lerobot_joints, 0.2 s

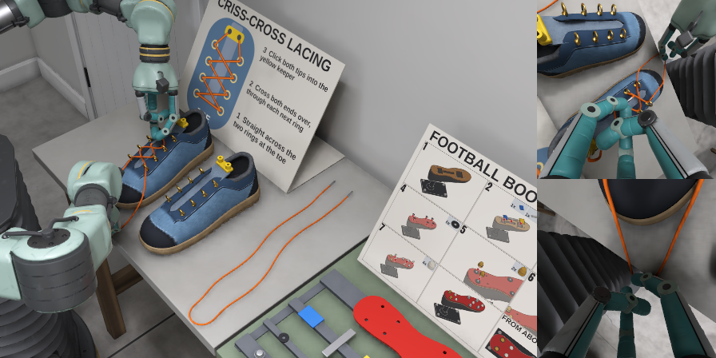R joints 108 42 -120 128 -89 55 -52, 354 -94 7, -14 40 -91, 34 -84 -42, 20, tips 0 24 114, 12 9 148, -12 7 147. L joints 102 24 -92 80 -86 95 -123, 520 23 130, -18 -42 -89, -83 -42 36, 11, tips 0 -28 100, 5 -4 145, -5 -4 145. Torso joints 203. Base. Camera 423 -1027 1000, 22 68 -70, 95 -31 0
{"right_j1.pos": 108.4, "right_j2.pos": 41.6, "right_j3.pos": -119.5, "right_j4.pos": 127.8, "right_j5.pos": -88.7, "right_j6.pos": 54.7, "right_j7.pos": -51.9, "right_grip.pos": 14, "right_thumb_x.pos": 0.0, "right_thumb_y.pos": 24.4, "right_thumb_z.pos": 114.1, "right_index_x.pos": 12.4, "right_index_y.pos": 9.0, "right_index_z.pos": 147.9, "right_middle_x.pos": -11.6, "right_middle_y.pos": 7.0, "right_middle_z.pos": 146.6, "left_j1.pos": 101.6, "left_j2.pos": 23.6, "left_j3.pos": -92.2, "left_j4.pos": 79.8, "left_j5.pos": -86.2, "left_j6.pos": 95.0, "left_j7.pos": -123.3, "left_grip.pos": 8, "left_thumb_x.pos": 0.0, "left_thumb_y.pos": -27.6, "left_thumb_z.pos": 99.9, "left_index_x.pos": 4.8, "left_index_y.pos": -3.9, "left_index_z.pos": 144.6, "left_middle_x.pos": -5.0, "left_middle_y.pos": -4.5, "left_middle_z.pos": 144.5, "t1.pos": 202.7, "forward.pos": 0.0, "left.pos": 0.0, "turn_left.pos": 0.0}

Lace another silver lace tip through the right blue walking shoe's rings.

{"right_j1.pos": 107.8, "right_j2.pos": 41.5, "right_j3.pos": -119.7, "right_j4.pos": 127.2, "right_j5.pos": -88.3, "right_j6.pos": 54.8, "right_j7.pos": -52.5, "right_grip.pos": 6, "right_thumb_x.pos": 0.0, "right_thumb_y.pos": 24.3, "right_thumb_z.pos": 114.1, "right_index_x.pos": 3.0, "right_index_y.pos": 5.0, "right_index_z.pos": 145.4, "right_middle_x.pos": -3.6, "right_middle_y.pos": 2.0, "right_middle_z.pos": 143.6, "left_j1.pos": 101.6, "left_j2.pos": 23.6, "left_j3.pos": -92.2, "left_j4.pos": 79.8, "left_j5.pos": -86.2, "left_j6.pos": 95.0, "left_j7.pos": -123.4, "left_grip.pos": 15, "left_thumb_x.pos": 0.0, "left_thumb_y.pos": -28.3, "left_thumb_z.pos": 100.4, "left_index_x.pos": -14.3, "left_index_y.pos": -1.0, "left_index_z.pos": 132.3, "left_middle_x.pos": 14.2, "left_middle_y.pos": -2.3, "left_middle_z.pos": 132.3, "t1.pos": 202.5, "forward.pos": -0.1, "left.pos": 0.2, "turn_left.pos": 0.0}
